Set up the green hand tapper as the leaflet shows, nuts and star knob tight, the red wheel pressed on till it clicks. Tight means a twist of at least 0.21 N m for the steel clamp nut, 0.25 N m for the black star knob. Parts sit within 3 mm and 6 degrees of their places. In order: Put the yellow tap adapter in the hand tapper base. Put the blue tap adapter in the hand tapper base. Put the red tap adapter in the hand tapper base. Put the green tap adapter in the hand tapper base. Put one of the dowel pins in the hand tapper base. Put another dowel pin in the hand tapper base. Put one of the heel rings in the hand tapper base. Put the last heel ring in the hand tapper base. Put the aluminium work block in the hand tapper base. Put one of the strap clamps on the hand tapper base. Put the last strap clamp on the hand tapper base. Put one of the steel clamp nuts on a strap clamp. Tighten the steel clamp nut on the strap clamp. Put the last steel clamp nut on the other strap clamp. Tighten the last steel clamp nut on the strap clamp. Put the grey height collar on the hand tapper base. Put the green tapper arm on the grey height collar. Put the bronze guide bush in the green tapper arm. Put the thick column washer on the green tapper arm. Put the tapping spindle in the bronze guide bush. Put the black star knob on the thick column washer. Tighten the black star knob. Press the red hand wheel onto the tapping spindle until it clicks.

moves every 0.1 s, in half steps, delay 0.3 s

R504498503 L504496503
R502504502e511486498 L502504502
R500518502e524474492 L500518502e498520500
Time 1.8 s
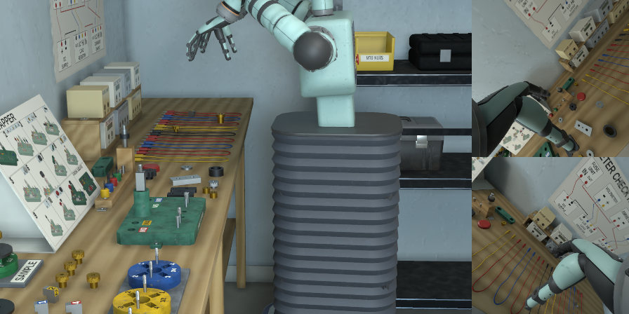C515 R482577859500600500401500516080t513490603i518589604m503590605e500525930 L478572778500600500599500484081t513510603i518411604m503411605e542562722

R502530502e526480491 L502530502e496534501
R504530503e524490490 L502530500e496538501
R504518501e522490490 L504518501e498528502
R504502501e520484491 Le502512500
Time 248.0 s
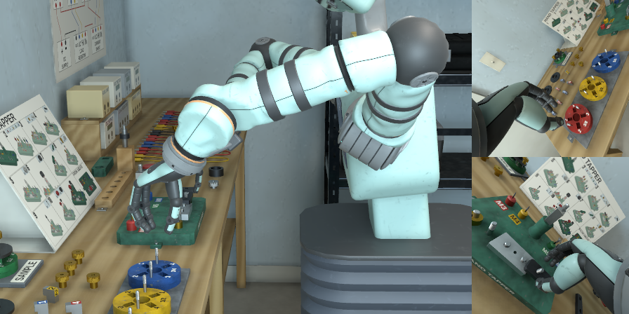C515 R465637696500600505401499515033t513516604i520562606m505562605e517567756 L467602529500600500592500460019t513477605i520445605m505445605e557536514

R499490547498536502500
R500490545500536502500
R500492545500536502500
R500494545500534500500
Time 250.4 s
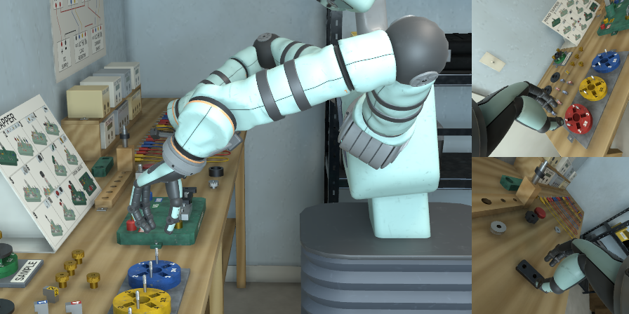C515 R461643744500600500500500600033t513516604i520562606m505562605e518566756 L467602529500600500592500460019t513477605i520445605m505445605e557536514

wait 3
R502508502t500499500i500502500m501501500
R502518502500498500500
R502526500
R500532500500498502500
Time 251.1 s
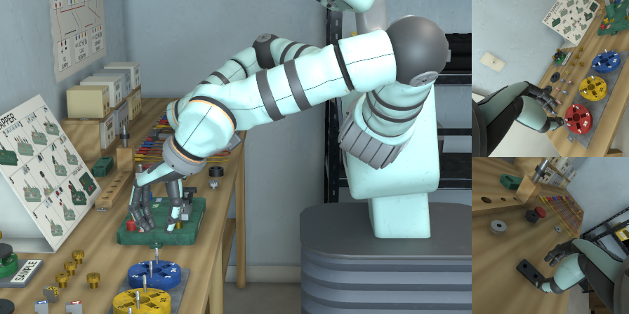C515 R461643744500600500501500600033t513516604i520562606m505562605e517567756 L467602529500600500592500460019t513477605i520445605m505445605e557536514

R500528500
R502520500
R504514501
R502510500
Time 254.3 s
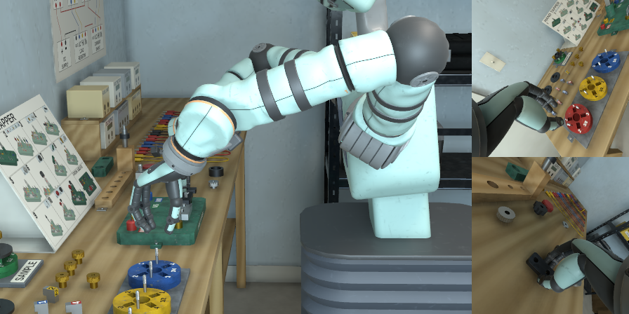C515 R461653744500600500499500600020t513522604i520555605m506554605e515572755 L467602529500600500592500460019t513477605i520445605m505445605e557536514

R503454486500482498500
R502450470501474496500
R503456454499468496500
R501466441498466498500
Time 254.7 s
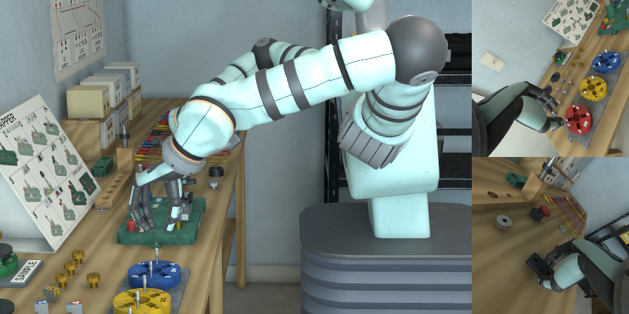C515 R461645743500600500492500600020t513522604i520555605m506554605e518567757 L467602529500600500592500460019t513477605i520445605m505445605e557536514

R500474435498464498500
R501480431499464496500
R503486431497464495500
R503488431496464497500
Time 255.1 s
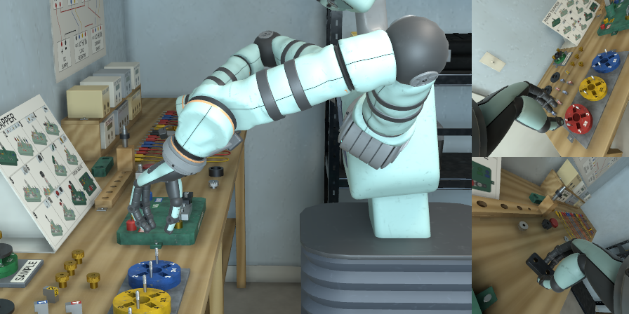C515 R461637730503600500466501594020t513522604i520555605m506554605e518564756 L467602529500600500592500460019t513477605i520445605m505445605e557536514

R501490429496464497500
R501490429496464497500
R503490429496464497500
R503490431496464497500
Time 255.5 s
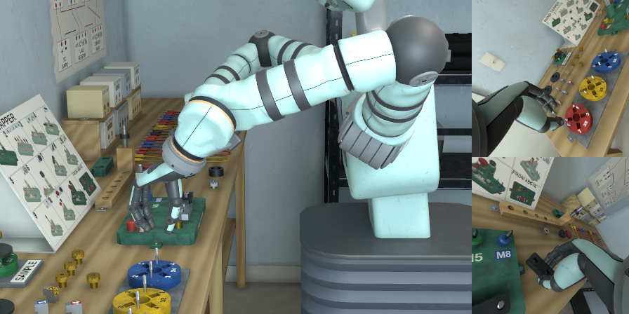C515 R461635714505600500441503581020t513522604i520555605m506554605e513564753 L467602529500600500592500460019t513477605i520445605m505445605e557536514

R501490431496464497500
R501490429497464495500
R503490431494464497500
R503488431494464497500
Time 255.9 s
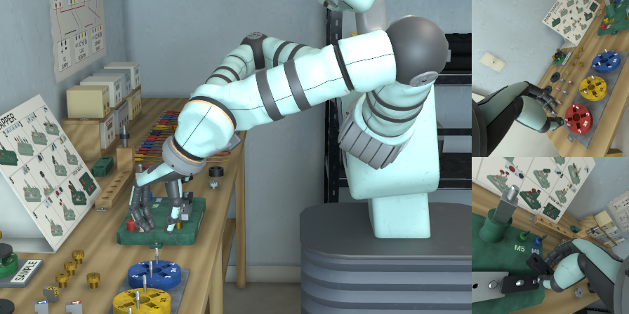C515 R462634698508600500421506561020t513522604i520555605m506554605e508565748 L467602529500600500592500460019t513477605i520445605m505445605e557536514

R503490431494464497500
R501492431494464497500
R500496433494464497500
R502500437494468499500e480512478
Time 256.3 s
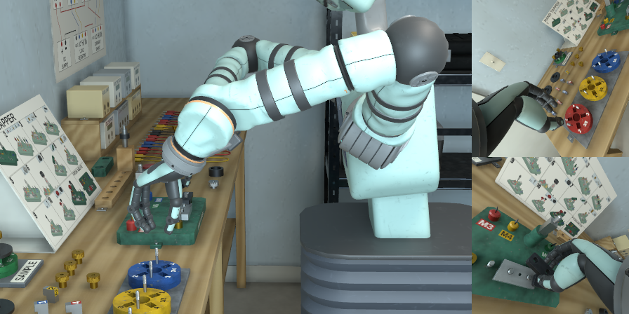C515 R462632682511599500408510537020t513522604i520555605m506555605e503566743 L467602529500600500592500460019t513477605i520445605m505445605e557536514

R503506450494474499500e483514481
R503510464496478499500e488518486
R502512480496486499500
R502512490
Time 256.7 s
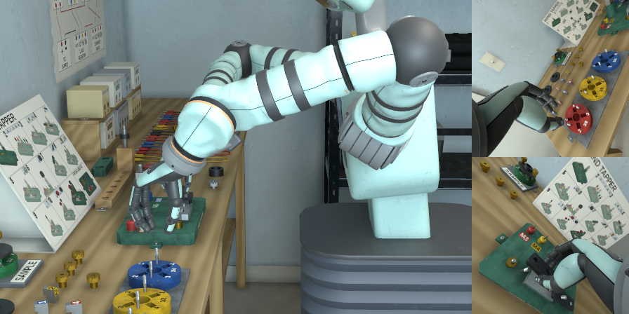C515 R463632670513599500402513515020t513522604i520555605m506554605e499568738 L467602529500600500592500460019t513477605i520445605m505445605e557536514

R503506496
hold
Rt500510498m499496499
hold
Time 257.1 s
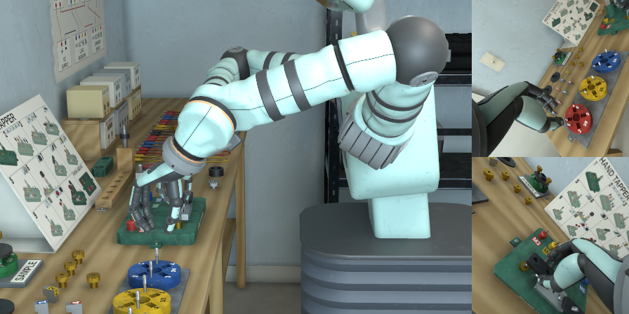C515 R463636665514599499401514506020t513522604i520555605m506555605e497572735 L467602529500600500592500460019t513477605i520445605m505445605e557536514

hold
hold
hold
R501504504494498497500
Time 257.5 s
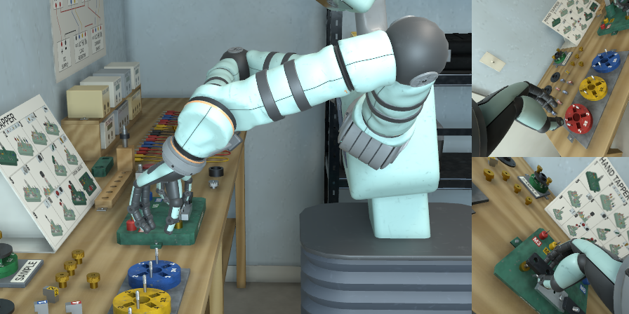C515 R463636665514599499401514506020t512523604i520555605m505555605e497572735 L467602529500600500592500460019t513477605i520445605m505445605e557536514

R501510508489496496500
R501508508
R501506504
R504502501
R508502499500500502500
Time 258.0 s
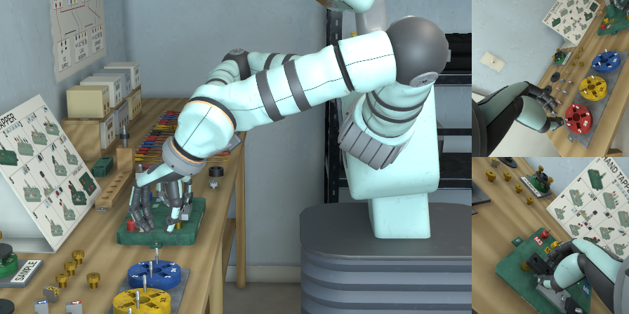C515 R462637665516599495401516504020t512523604i520555605m505555605e499574738 L467602529500600500592500460019t513476605i520445605m505445605e557536514

R508502499501500508500
R506498501501500516500
R506498503501500518500
R506500503501500514500
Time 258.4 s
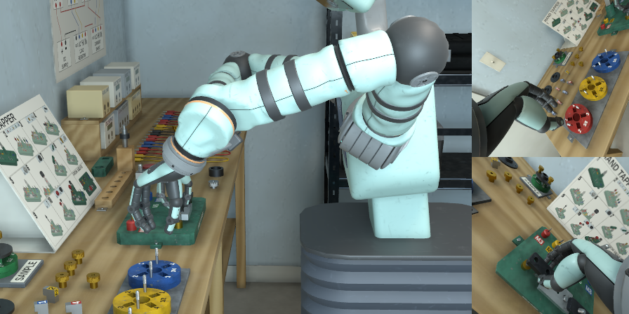C515 R463639665514599494401515504020t512523604i520555605m505555605e499575738 L467602529500600500592500460019t513477605i520445605m505445605e557536514

R504498503501500508500
hold
hold
hold
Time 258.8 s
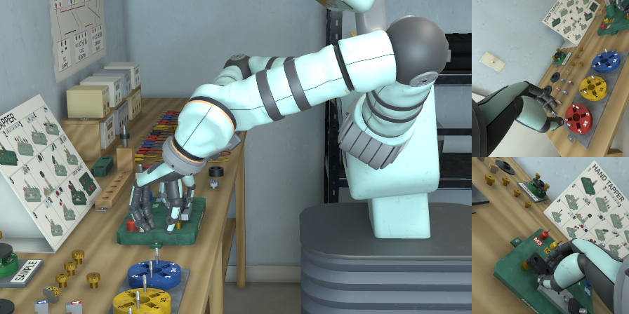C515 R463639665503600495400503504020t513523604i520555605m505555605e500577739 L467602529500600500592500460019t513477605i520445605m505445605e557536514

hold
R502504502
R502512502
R504512503
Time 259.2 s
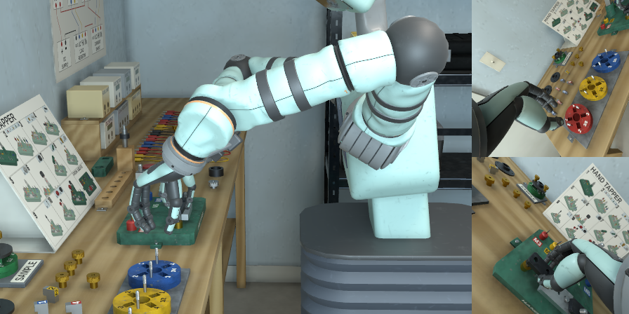C515 R463639665502600495400503504020t513523604i520555605m505555605e500577739 L467602529500600500592500460019t513477605i520445605m505445605e557536514

R504510503
R502508502
R502506502
hold
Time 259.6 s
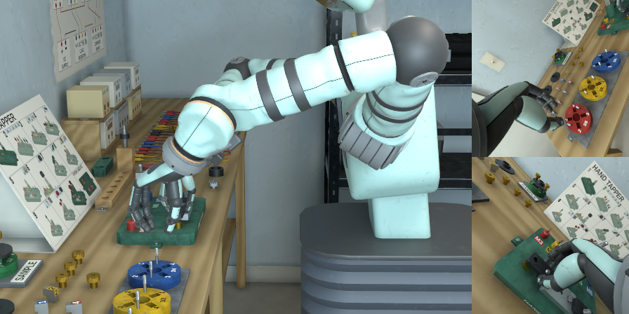C515 R463642665502600495400503504020t513523604i520555605m505555605e500579739 L467602529500600500592500460019t513477605i520445605m505445605e557536514

hold
hold
Rt500504499i500497499m500497499
Rt500501500i500499500m500499500
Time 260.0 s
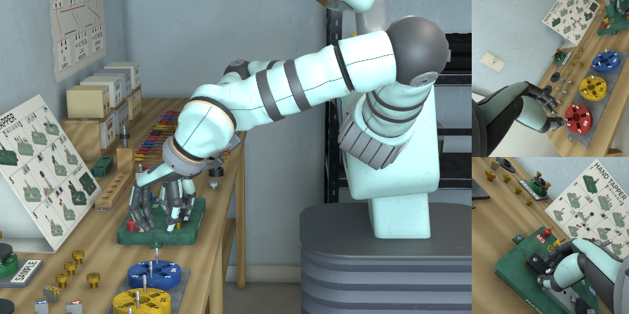C515 R463643665502600495400503504020t513523604i520555605m505555605e499580739 L467602529500600500592500460019t513477605i520445605m505445605e557536514

Rt500499500i500501500m500501500
R504498503t500499500i500502500m500502500
Rt500498500i500503500m500503500
Rt500497500i500503500m500503500
Rt500496500i500504500m500504500
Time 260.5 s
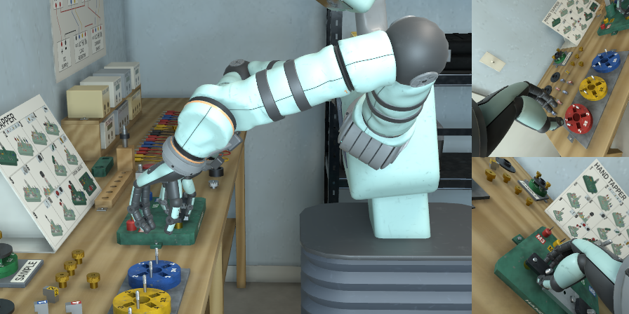C515 R463643665502600495400503504022t513521604i520556605m505556605e500580739 L467602529500600500592500460019t513477605i520445605m505445605e557536514

Rt500497500m500504500
Ri500503500
hold
hold
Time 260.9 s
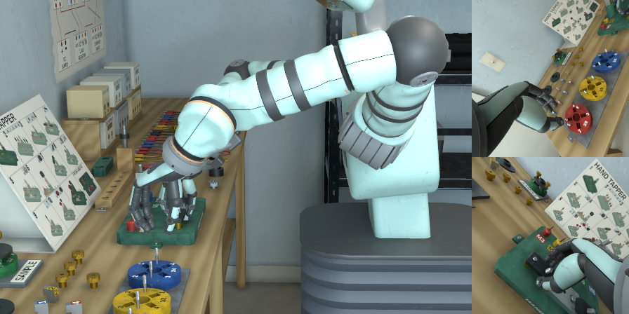C515 R463643666502600495400503504029t513518604i520560605m505560605e500580739 L467602529500600500592500460019t513477605i520445605m505445605e557536514

hold
R502484502t500496500i500504500m500504500
R502472502500498500500
R502466502500490502500
R499462504502482502500
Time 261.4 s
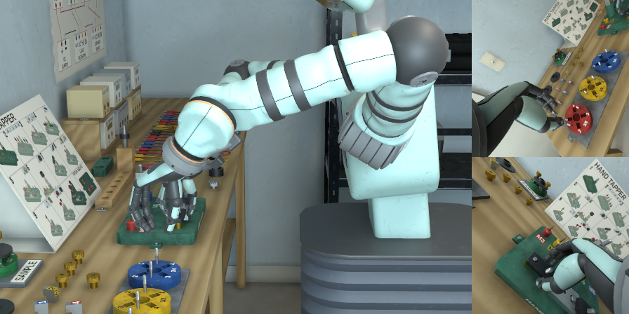C515 R463642666502600495400502504033t513517604i520563605m505562605e500579739 L467602529500600500592500460019t513477605i520445605m505445605e557536514

R494454513502474502500
R490450519502468502500
R485448524502466502500
R482450529500464502500
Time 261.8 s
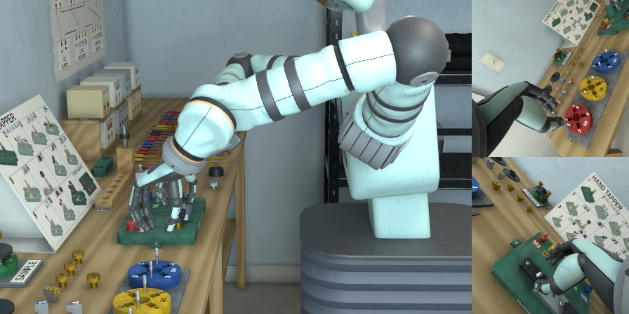C515 R462634667502600496400501491040t512513604i520566605m505566605e502574743 L467602529500600500592500460019t513477605i520445605m505445605e557536514

R480452533500464502500
R479454537502464502500
R479458537502464500500
R477458536502464500500
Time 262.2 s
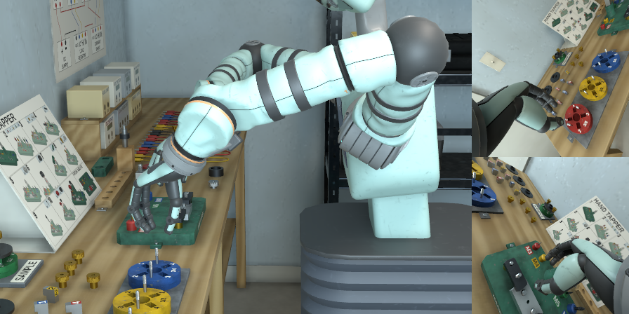C515 R458623673501600497407500464040t512513604i520566605m505566605e510568750 L467602529500600500592500460019t513477605i520445605m505445605e557536514

R477462536502466502500
R480466533502468502500
R485472528502474502500
R488476522502480502500
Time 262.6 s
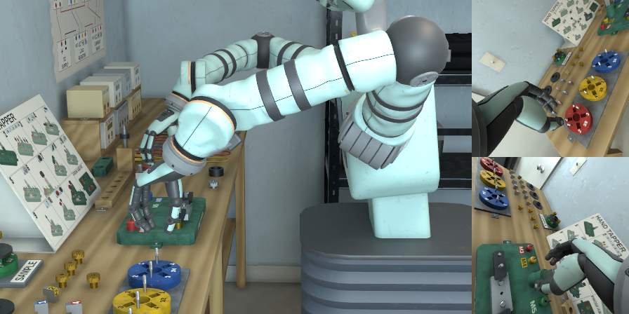C515 R452615680500600499420500440040t512513604i520566605m505566605e515564754 L467602529500600500592500460019t513477605i520445605m505445605e557536514

R491482517502488500500
R494486511
R499492506
hold
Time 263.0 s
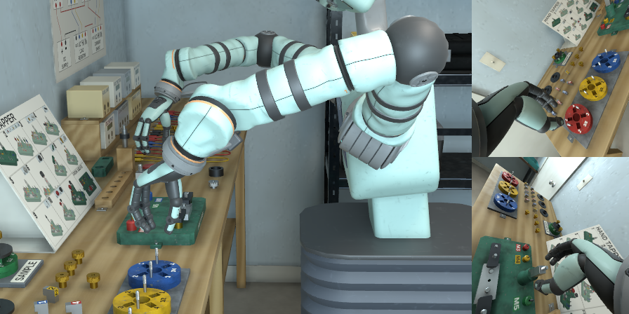C515 R449610685500600500430500428040t512513604i520566605m505566605e516564755 L467602529500600500592500460019t513477605i520445605m505445605e557536514

hold
hold
B502494500
R502496500 B506483501
B510472501
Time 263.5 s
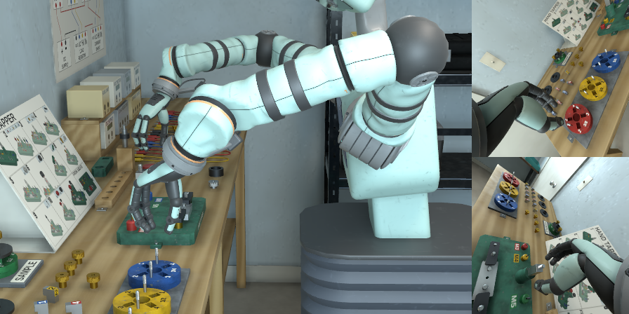C515 R448609686500600500430500428040t512513604i520566605m505566605e516564755 L467602529500600500592500460019t513477605i520445605m505445605e557536514

B514462501
B517453501
B518446501
B520443502
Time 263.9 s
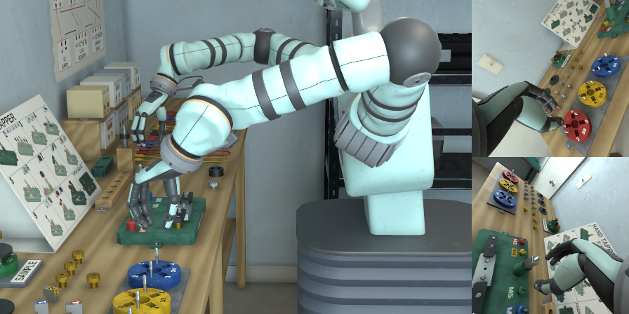C515 R445609697500600500430500428040t512513604i520566605m505566605e513564767 L464602540500600500592501460019t513477605i520445605m505445605e554536526

B521442502
B520443501
B518447501
B516453502
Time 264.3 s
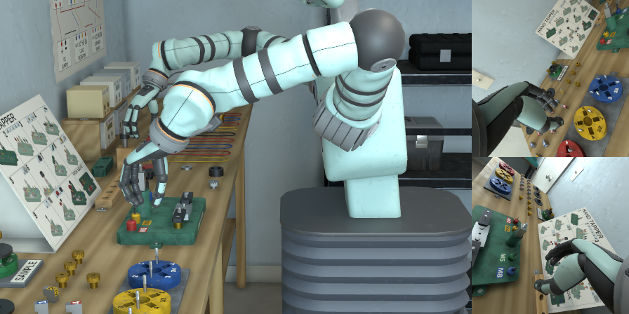C515 R437609723500600500431500428040t512513604i520566605m505566605e505564792 L457602566500600500592500461019t513477605i520445605m505445605e547536551

B513462501
B510472500
B506483501
hold
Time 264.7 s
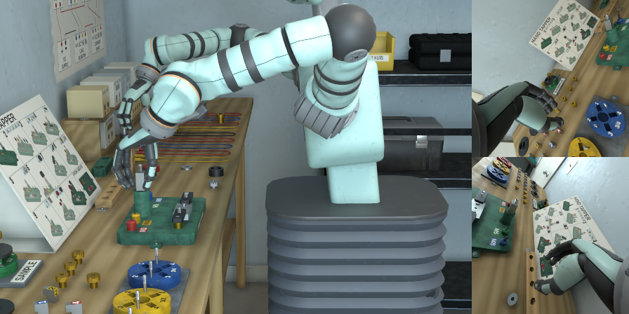C515 R431609745500600499431500428040t512513604i520566605m505566605e498564813 L451602588500600499592500461019t513477605i520445605m505445605e542536573

hold
hold
hold
hold
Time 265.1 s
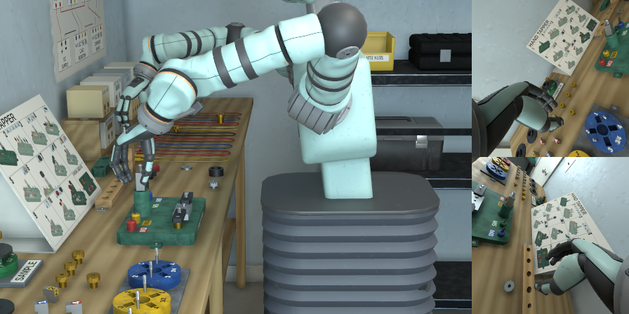C515 R430609747500600500431500427040t512513604i520566605m505566605e497564817 L450602591500600500592500461019t513477605i520445605m505445605e541536577

R501512508
R501524504
R504538501
R504554501
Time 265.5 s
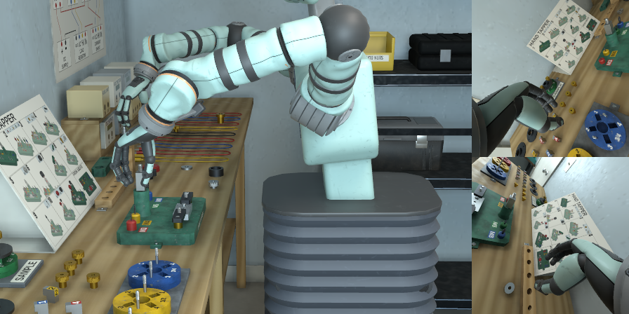C515 R430610748500600500431500427040t512513604i520566605m505566605e497564817 L450602591500600500592500461019t513477605i520445605m505445605e541536577

R502568502
R501580506
R503578507
R503568505
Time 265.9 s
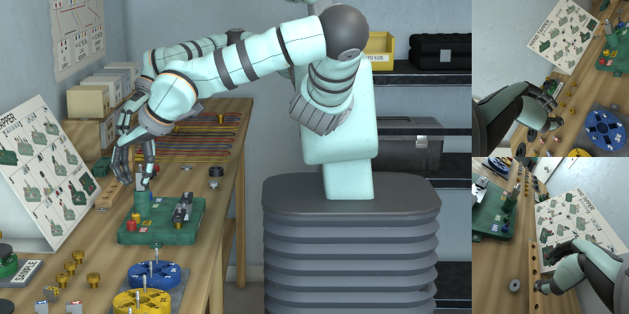C515 R430622748500600500431500427040t512513604i520566605m505566605e496570817 L451602591500600500592500461019t513477605i520445605m505445605e541536577

R504554503
R504542503
R504528503
R502516500
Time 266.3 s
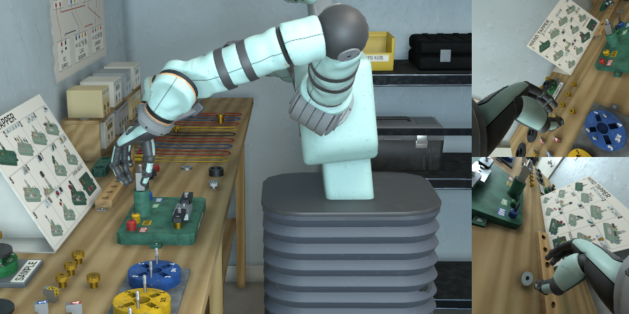C515 R430638749500600500431500427040t512513604i520566605m505566605e495579817 L450602591500600500592500461019t513477605i520445605m505445605e541536577

R502506500
hold
hold
hold
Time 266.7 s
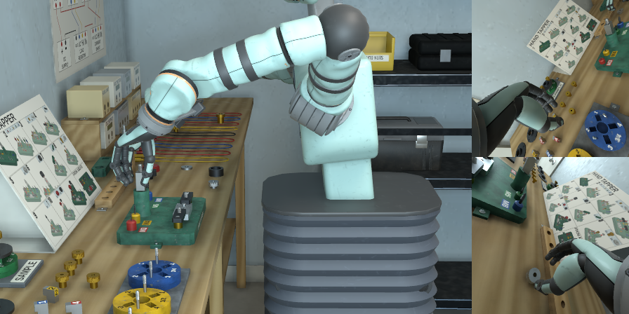C515 R430643749500600500431500427040t512513604i520566605m505566605e495581817 L451602591500600500592500461019t513477605i520445605m505445605e541536577

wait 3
R504510503
R507524505
R506530503
R504530501
R502526500
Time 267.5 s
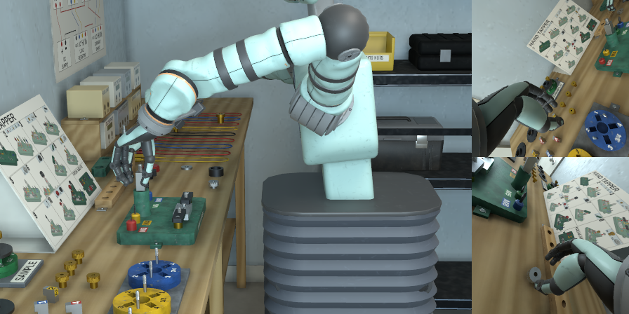C515 R430645749500600500431500427040t512513604i520566605m505566605e496583817 L451602591500600500592500461019t513477605i520445605m505445605e541536577

R502516500
R502506500
R502500500
hold
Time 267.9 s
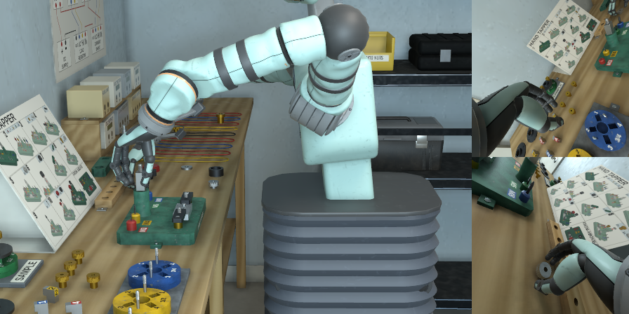C515 R430652749500600500431500427040t512513604i520566605m505566605e495586816 L450602591500600500592500461019t513477605i520445605m505445605e541536577

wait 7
Rt500506500i500495500m500495500
hold
Rm500495500
Rt500504500i500495500m500495500
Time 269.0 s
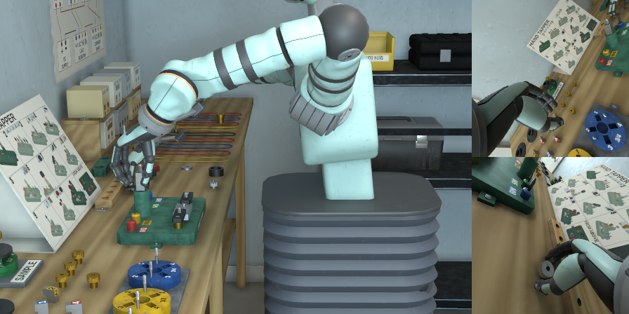C515 R430653749500600500431500427038t513514604i520565605m505565605e495587816 L451602591500600500592500461019t513477605i520445605m505445605e541536577

Rt500503500i500495500m500495500
Rt500503500m500495500
Rt500503500i500495500m500495500
Rt500499500i499500500m500499500
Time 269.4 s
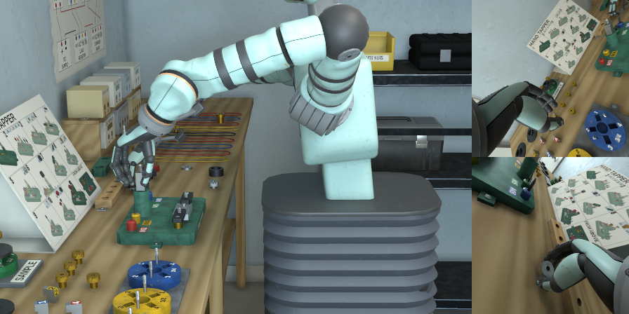C515 R430653749500600500431500427026t513520604i520559605m505558605e495587816 L451602591500600500592500461019t513477605i520445605m505445605e541536577

Rt500504499i499498499m500498499
R504498501t501508498i499497499m500497498
hold
Rt501508499
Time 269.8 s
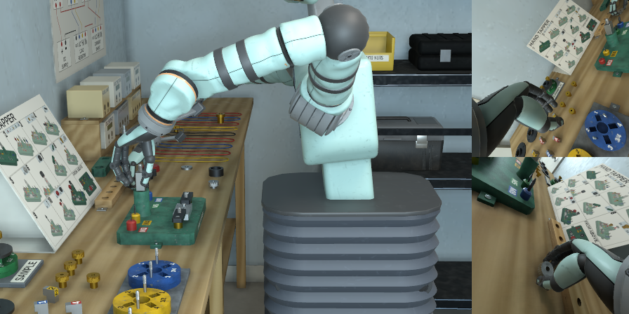C515 R430653749500600500431500427024t513520604i520557605m505556606e495587816 L451602591500600500592500461019t513477605i520445605m505445605e541536577

R502496500m500497499
Ri500496499
hold
R502492500
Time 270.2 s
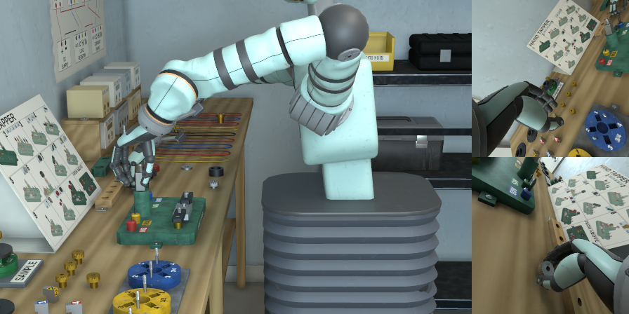C515 R431653749500600500431500427022t513521604i520557605m505556605e495587816 L451602591500600500592500461019t513477605i520445605m505445605e541536577

R502482500t500506498i499497499
R502470500t500504499i499498500m500498500
R502460500
R502446498500498498500
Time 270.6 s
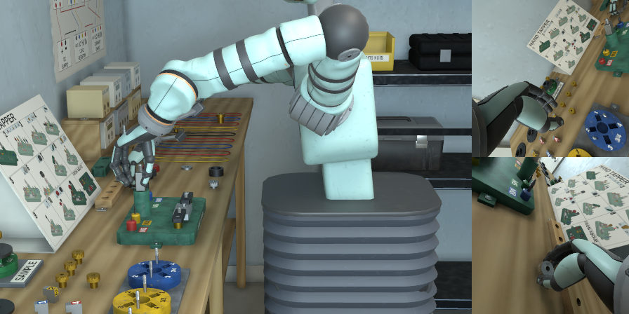C515 R431651749500600500431500427022t513522604i521556605m505556605e496586816 L450602591500600500592500461019t513477605i520445605m505445605e541536577

R505428495502496498500m500497499e498456502
R510418478502496498500e493452497
R519420451503496496500t500506499i500497499e482458487
R525436429503494496500e472468476
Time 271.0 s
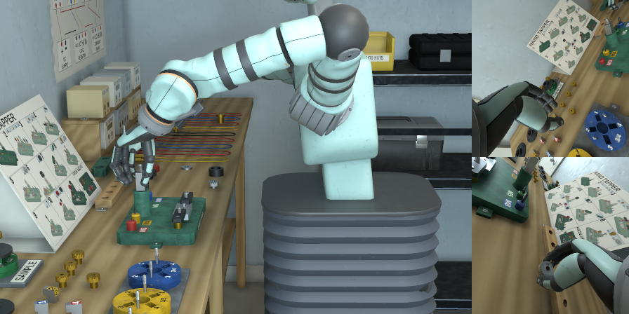C515 R431639749500600501432501427023t513521604i520557606m505556606e496579817 L450602591500600500592500461019t513477605i520445605m505445605e541536577

R532456414503494496500t500507499i499496499m500497499
R536472405502496498500t501507498
R537482401502496498500t501508498i499495499m500495498
R537486401503494496500
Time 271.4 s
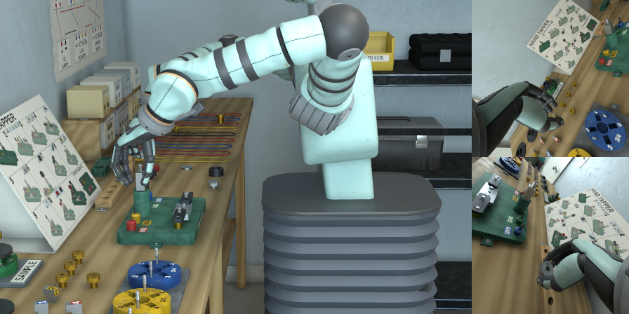C515 R436626734502600503435504424022t512521604i520556605m505556605e490571812 L451602591500600500592500461019t513477605i520445605m505445605e541536577

R539486401m500495499
R539486401500496498500
R538488403502494498500
R536488403502494498500
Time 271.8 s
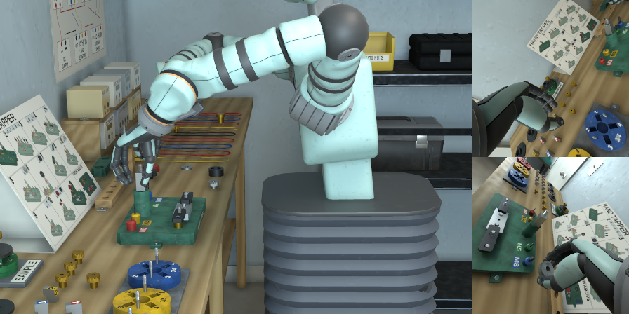C515 R445623712504600506437507422021t512522604i520556605m505555605e479569798 L450602591500600500592500461019t513477605i520445605m505445605e541536577

R536486403500494498500
R538490403500496498500
R538498403502496498500
R535512411502494498500
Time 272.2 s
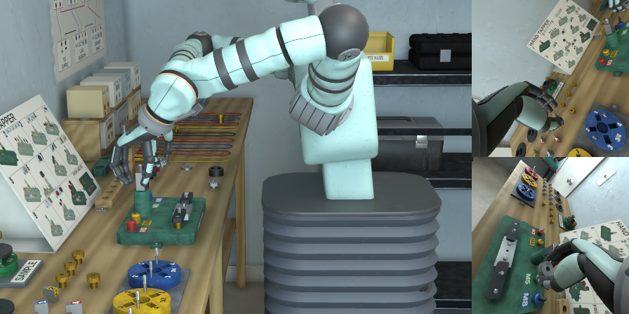C515 R453621690506600508441510420021t512521604i520556605m505555606e470566779 L450602591500600500592500461019t513477605i520445605m505445605e541536577

R531532422500496498500
R522544445500496498500
R513548472
R506542491498498500500
